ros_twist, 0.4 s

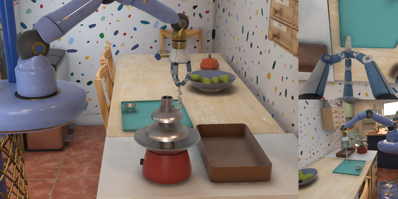R 591 242 195, 0 0 -100, 42 91 0, 7, tips 0 -10 147, 7 5 147, -13 7 147. Base. Camera 420 -1446 717, 3 94 -33, 100 -3 -1

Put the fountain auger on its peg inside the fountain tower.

twist: {linear: {x: 0.000, y: 0.000, z: 0.000}, angular: {x: 0.00, y: 0.00, z: 0.00}}
gripper: {position: 0.000}
thumb: {thumb_x: 0.000, thumb_y: 0.016, thumb_z: -0.008}
index: {index_x: -0.018, index_y: -0.012, index_z: -0.012}
middle: {middle_x: 0.019, middle_y: -0.012, middle_z: -0.012}
cmd_vel: {linear: {x: 0.000, y: 0.000}, angular: {z: 0.000}}
